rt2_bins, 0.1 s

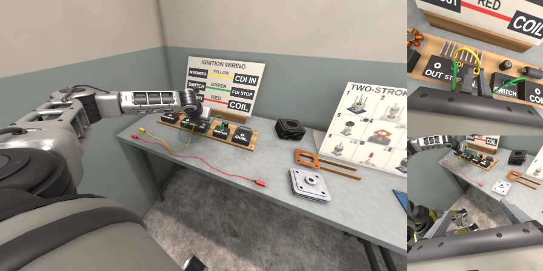R 265 -235 311, 34 69 -64, 88 -48 -5, 110. L 565 366 85, 66 15 -74, 22 -98 0, 12. Base. Head 35 40. Camera 110 48 446, 63 44 -64, 57 -82 0

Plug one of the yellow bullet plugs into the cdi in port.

0 128 128 128 128 128 128 0 128 128 127 128 128 128 255 128 128 128 128 128
